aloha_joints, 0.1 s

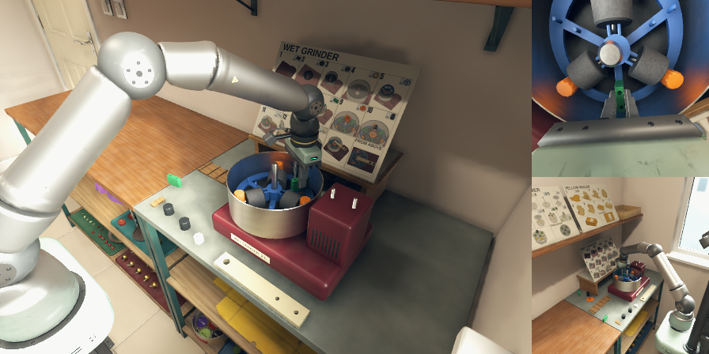R joints 17 43 -6 74 4 63 6, 626 -214 989, 0 0 -100, 48 88 0, 13. Torso joints 537. Base. Camera 64 -556 1494, 62 50 -60, 63 -78 0
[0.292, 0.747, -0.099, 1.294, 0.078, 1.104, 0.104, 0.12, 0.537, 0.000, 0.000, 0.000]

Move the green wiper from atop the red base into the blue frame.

[0.290, 0.749, -0.101, 1.292, 0.075, 1.107, 0.106, 0.00, 0.537, 0.000, 0.000, 0.000]
